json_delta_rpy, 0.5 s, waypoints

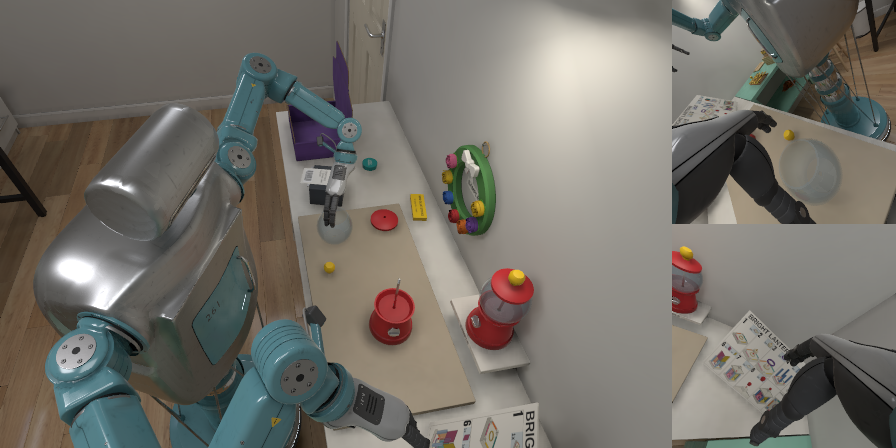R 499 -210 414, 0 0 -100, 100 0 0, 96, tips 15 -12 123, 21 106 124, 4 106 125. L 249 437 146, 0 0 -100, -6 100 0, 96, tips 15 32 111, 21 -125 111, 4 -125 112. Base. Camera 499 -402 1051, -19 64 -75, 96 29 0

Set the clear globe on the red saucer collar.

{"left": {"position": {"x": -0.5, "y": 0.2, "z": -70.0}, "thumb": {"thumb_x": 0.4, "thumb_y": 0.2, "thumb_z": -0.1}, "index": {"index_x": -0.1, "index_y": -0.5, "index_z": -0.3}, "middle": {"middle_x": -0.2, "middle_y": -0.4, "middle_z": 0.0}}, "base": {"forward": -0.1, "left": 0.2, "turn_left": 0.0}}
